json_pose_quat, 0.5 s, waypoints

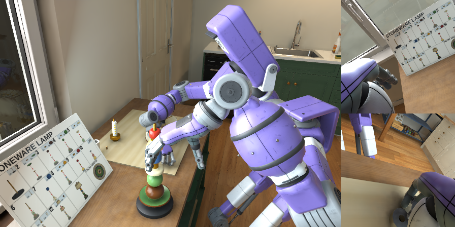R 363 -220 6, -1 0 -100, -36 93 0, 27, tips 16 18 106, 16 76 108, 6 44 74, -10 40 66. L 493 230 362, 0 0 -100, -91 42 0, 96, tips 15 12 123, 21 -106 124, 4 -106 125, -13 -107 122. Base. Camera 675 669 722, -31 -84 -44, -94 34 3
{"right": {"position": [0.363, -0.220, 0.006], "rotation": [0.003, 0.181, -0.984, 0.000], "gripper": 0.027, "thumb": [0.016, 0.018, 0.106], "index": [0.016, 0.076, 0.108], "middle": [0.006, 0.044, 0.074], "ring": [-0.010, 0.040, 0.066]}, "left": {"position": [0.493, 0.230, 0.362], "rotation": [0.000, -0.539, 0.842, -0.001], "gripper": 0.096, "thumb": [0.015, 0.012, 0.123], "index": [0.021, -0.106, 0.124], "middle": [0.004, -0.106, 0.125], "ring": [-0.013, -0.107, 0.122]}, "base": [0.000, 0.000, 0.000]}

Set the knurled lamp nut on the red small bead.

{"right": {"position": [0.364, -0.220, 0.004], "rotation": [0.002, 0.180, -0.984, 0.000], "gripper": 0.019, "thumb": [0.016, 0.022, 0.106], "index": [0.017, 0.069, 0.107], "middle": [0.006, 0.043, 0.074]}}
